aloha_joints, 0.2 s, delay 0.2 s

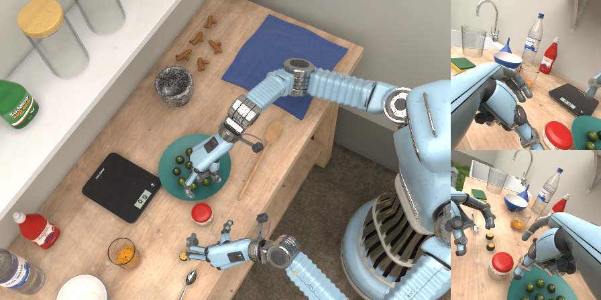R joints 78 57 -29 93 67 -77 37, 674 -123 164, -6 22 -97, 97 23 -1, 28, tips 17 60 128, 25 147 128, 5 62 69, -9 59 62, -21 58 57. L joints 71 49 -46 100 33 -50 109, 716 4 107, 19 -80 -57, -98 -21 -2, 91, tips 15 -15 123, 25 -121 127, 6 -124 127, -9 -59 63, -21 -58 56. Torso joints 276. Camera 593 457 1476, 1 -45 -89, -97 21 -12
[1.239, 0.862, -0.805, 1.745, 0.573, -0.874, 1.898, 0.84, 0.015, -0.015, 0.123, 0.025, -0.121, 0.127, 0.006, -0.124, 0.127, -0.009, -0.059, 0.063, -0.021, -0.058, 0.056, 1.356, 0.999, -0.514, 1.626, 1.167, -1.338, 0.652, 0.26, 0.017, 0.060, 0.128, 0.025, 0.147, 0.128, 0.005, 0.062, 0.069, -0.009, 0.059, 0.062, -0.021, 0.058, 0.057, 0.276]

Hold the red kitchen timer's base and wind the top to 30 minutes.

[1.240, 0.913, -0.790, 1.770, 0.625, -0.867, 1.878, 0.86, 0.015, -0.013, 0.122, 0.025, -0.121, 0.127, 0.006, -0.124, 0.127, -0.010, -0.058, 0.063, -0.020, -0.058, 0.056, 1.348, 1.036, -0.470, 1.613, 1.263, -1.344, 0.545, 0.27, 0.015, 0.059, 0.127, 0.026, 0.146, 0.128, 0.006, 0.062, 0.069, -0.010, 0.059, 0.063, -0.020, 0.058, 0.057, 0.276]
